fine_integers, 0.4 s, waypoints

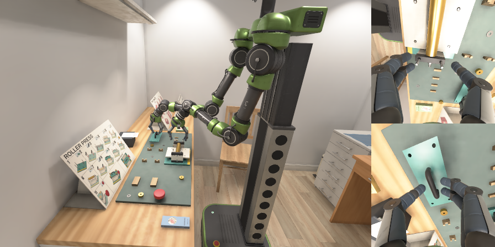R 640 -269 919, 0 0 -100, -97 24 0, 30, tips 0 -24 145, 12 23 146, -12 23 147. L 453 -72 973, -2 -1 -100, 100 4 -2, 77, tips 0 46 146, 12 -50 147, -12 -45 147. Base. Camera 378 1008 1510, 2 -93 -37, -100 -4 3
64012,-26893,91916,-19402,24700,-54,2954,0,-2391,14510,1152,2262,14637,-1151,2285,14659,45257,-7246,97298,-21695,-22641,287,7651,0,4594,14570,1152,-5040,14708,-1151,-4495,14713,0,0,0

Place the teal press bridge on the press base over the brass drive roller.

64015,-26874,91698,-19392,24698,-71,1683,0,-1732,14508,1151,1583,14637,-1152,1470,14662,49630,1850,99669,-19435,-24596,273,8049,0,4871,14565,1151,-4838,14707,-1151,-4841,14711,0,7,-1
